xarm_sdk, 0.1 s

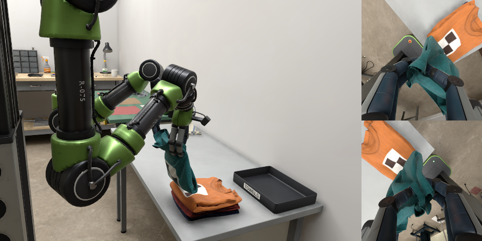R 370 -62 1053, -7 0 -100, -70 -72 5, 6, tips 0 -13 144, 12 9 145, -12 10 146. L 370 64 1053, -7 0 -100, 69 -72 -5, 2, tips 0 10 143, 12 -10 145, -12 -10 145. Base. Camera 36 -784 1372, 40 87 -27, 91 -41 5
right.set_servo_cartesian([370.1, -61.5, 1052.6, 177.4, 3.0, -44.3])
right.set_gripper_position(38)
right.move_thumb(0.0, -12.9, 144.3)
right.move_index(11.5, 9.5, 145.4)
right.move_middle(-11.5, 10.2, 146.2)
left.set_servo_cartesian([370.0, 64.1, 1052.8, -177.3, 2.8, 44.1])
left.set_gripper_position(16)
left.move_thumb(0.0, 9.6, 142.9)
left.move_index(11.5, -9.9, 145.2)
left.move_middle(-11.5, -9.9, 144.7)
base.move(0.0, 0.0, 0.0)

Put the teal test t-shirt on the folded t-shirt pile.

right.set_servo_cartesian([349.6, -60.8, 1033.3, 175.3, 5.1, -44.4])
right.set_gripper_position(0)
right.move_thumb(0.0, -8.1, 142.7)
right.move_index(11.5, 6.6, 144.2)
right.move_middle(-11.5, 5.8, 144.7)
left.set_servo_cartesian([350.9, 65.2, 1033.5, -175.3, 4.8, 43.9])
left.set_gripper_position(0)
left.move_thumb(0.0, -0.4, 138.5)
left.move_index(11.5, -1.2, 141.4)
left.move_middle(-11.5, -2.8, 141.5)
base.move(-0.1, 0.3, 0.0)
